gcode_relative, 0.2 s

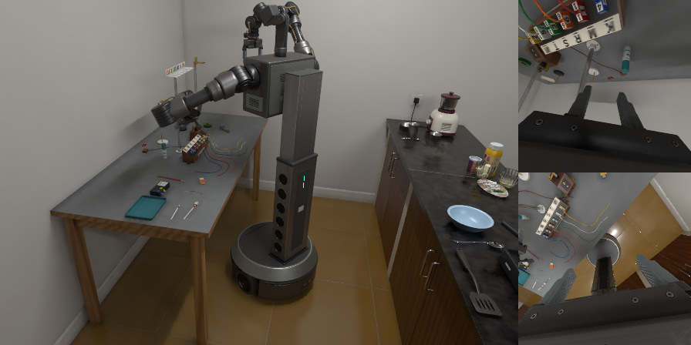R 371 -114 1317, 0 0 -100, 0 -100 0, 110. L 484 333 977, 72 0 -70, 0 100 0, 46. Base. Camera -1203 1395 1689, 62 -64 -45, -70 -71 4

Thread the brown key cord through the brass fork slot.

T2 G91 G1 X0.1 Y-0.5 Z-0.6
M100 (base) 37.0 1.1 4.0
